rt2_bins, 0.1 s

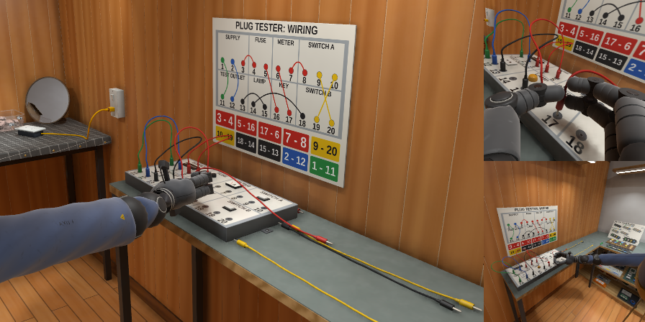R 750 -1 97, 71 70 -9, 70 -68 20, 1, tips 0 -11 159, 15 13 159, -15 11 161. Base. Camera 244 -1148 546, 47 83 -30, 87 -49 1

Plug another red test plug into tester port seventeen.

0 128 128 127 128 128 128 255 128 128 128 128 128 128 128 128 128 128 128 128
